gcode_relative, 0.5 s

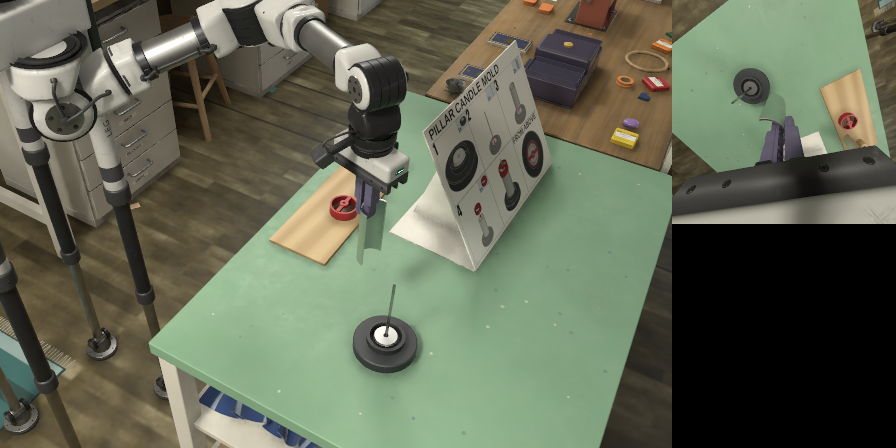R 778 118 243, -1 1 -100, -97 22 1, 5. Camera 1141 -587 935, -37 63 -68, 84 53 3

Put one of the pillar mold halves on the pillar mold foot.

G91 G1 X49.9 Y-46.1 Z27.9 A-0.2 B0.0 C14.0 S0.1
